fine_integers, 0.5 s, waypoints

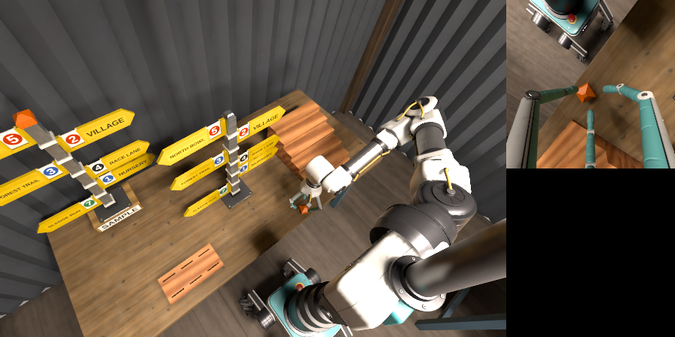R 333 -210 67, 0 0 -100, 99 15 0, 57, tips 0 -35 200, 31 17 200, -31 18 200. Base. Camera 102 274 1104, 41 -34 -84, -60 -80 3
33325,-20961,6659,-20467,-23816,8,5728,0,-3460,19987,3057,1740,19987,-3055,1777,19981,0,0,0

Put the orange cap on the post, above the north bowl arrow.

33536,-20985,3506,-20562,-23714,4,5735,0,-3465,19984,3068,1739,19981,-3059,1783,19975,1,-10,0
